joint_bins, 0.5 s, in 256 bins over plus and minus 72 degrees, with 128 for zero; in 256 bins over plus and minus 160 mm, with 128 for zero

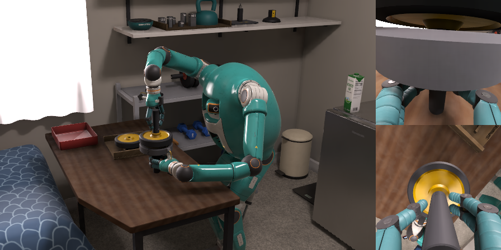R joints 137 17 -97 57 -55 84 29, 501 125 236, -2 1 -100, -82 -57 1, 36, tips 0 -27 146, 12 26 147, -12 25 146. L joints 36 39 -9 86 -58 70 -172, 497 133 73, 11 -99 -9, -99 -11 1, 25, tips 0 22 145, 12 -21 146, -12 -21 146. Torso joints 424. Base. Camera 1175 1773 893, -43 -84 -35, -89 45 1

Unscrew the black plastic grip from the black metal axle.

137 126 111 128 145 121 228 72 128 128 128 128 128 128 128 128 128 128 127 130 129 127 129 129 21 128 128 128 128 128 128 128 129 127 126 128 128 128
